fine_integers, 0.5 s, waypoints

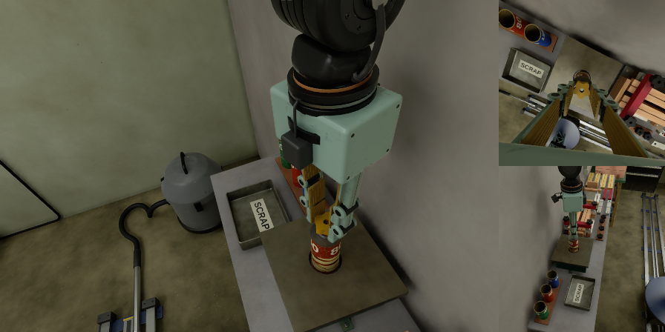R 866 144 248, 0 0 -100, 33 -94 0, 36. Base. Camera 743 -105 659, 6 71 -70, 95 -24 -17
86624,14391,24799,-30952,-5320,18,3641,0,0,0

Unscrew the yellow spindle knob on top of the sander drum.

86643,14316,24899,-28714,-12726,23,2714,2,-22,-2
